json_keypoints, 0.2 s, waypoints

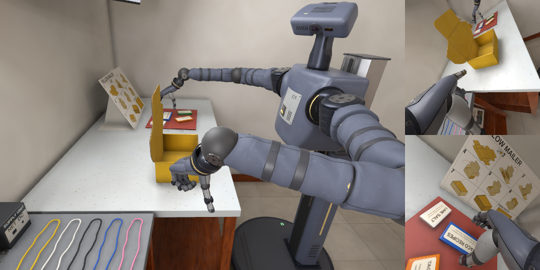R 636 -506 877, 0 0 -100, 100 -5 0, 82, tips 15 -2 124, 21 95 126, 4 95 125, -13 96 122, -28 97 106. L 479 337 936, 2 -3 -100, -54 84 -4, 96, tips 17 31 114, 26 -141 101, 5 -30 75, -8 -25 76, -18 -27 77. Base. Camera 488 813 1326, -5 -90 -43, -100 4 4
{"right": {"points": [635.8, -506.1, 996.6, 584.9, -503.9, 876.6, 686.3, -509.1, 876.5], "thumb": [14.8, -1.7, 124.3], "index": [21.3, 94.7, 125.6], "middle": [3.9, 95.1, 124.9], "ring": [-12.6, 96.1, 121.8], "little": [-27.8, 96.6, 106.3]}, "left": {"points": [477.4, 340.9, 1055.9, 448.0, 385.7, 933.8, 510.9, 288.4, 938.1], "thumb": [17.0, 31.4, 113.7], "index": [26.1, -140.7, 100.6], "middle": [5.4, -30.3, 75.0], "ring": [-7.8, -24.6, 76.1], "little": [-18.0, -26.7, 77.2]}, "base": [0.0, 0.0, 0.000]}

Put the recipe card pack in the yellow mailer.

{"right": {"points": [635.2, -506.9, 995.4, 584.4, -504.6, 875.4, 685.8, -509.9, 875.3], "thumb": [14.9, -1.6, 124.3], "index": [21.2, 94.8, 125.6], "middle": [3.9, 95.2, 124.9], "ring": [-12.6, 96.2, 121.8], "little": [-27.5, 96.9, 105.9]}, "left": {"points": [477.5, 340.8, 1055.8, 448.1, 385.6, 933.8, 511.0, 288.2, 938.0], "thumb": [17.1, 31.2, 113.8], "index": [26.7, -142.8, 97.2], "middle": [5.4, -32.3, 73.0], "ring": [-8.2, -25.6, 73.7], "little": [-16.0, -27.6, 74.3]}, "base": [0.1, 0.0, 0.000]}
